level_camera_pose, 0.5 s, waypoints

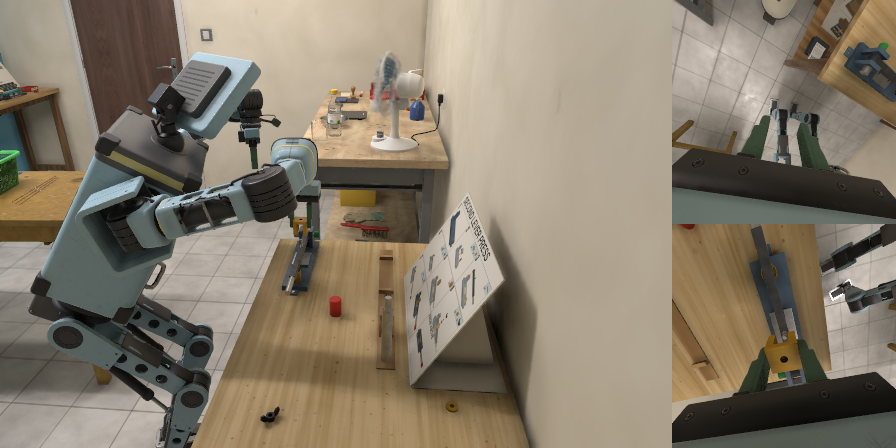R -105 592 1254, -1 100 0, -99 -1 11, 38. L -276 522 1564, 3 98 -19, 17 -19 -97, 39. Base. Camera 732, 0 43 90, 100 1 0
R474648564499600500401499511038 L431631641503598481517481403039 B500500500

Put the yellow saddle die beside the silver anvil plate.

R473655564500600500400500509028
